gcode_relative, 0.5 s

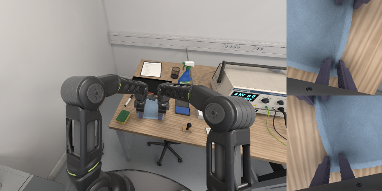R 526 -2 15, -1 0 -100, 99 10 -1, 21. L 509 132 15, 0 0 -100, -99 -10 0, 17. Camera 51 17 680, 70 15 -70, 21 -98 0

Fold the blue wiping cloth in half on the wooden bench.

T1 G91 G1 X2.0 Y0.5 Z-0.4 A0.1 B-0.1 C-0.1 S10.7
T2 G91 G1 X2.9 Y0.0 Z-0.1 A0.0 B0.0 C0.1 S9.3
